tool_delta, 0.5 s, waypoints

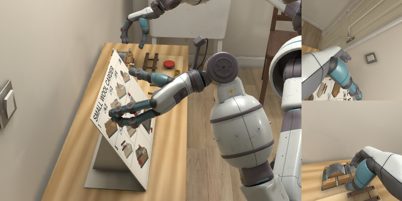R -76 776 1637, -22 93 -28, -81 -1 59, 66, tips 21 14 153, 30 101 155, 5 101 155. L -64 570 899, -92 15 37, 30 -36 89, 119, tips 21 13 152, 30 -130 154, 6 -130 154. Base. Camera 923, 0 55 83, 100 0 0

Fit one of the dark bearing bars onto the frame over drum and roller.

R457491502485499539501t500500500i500500500m500500500 L500500500 B500500500
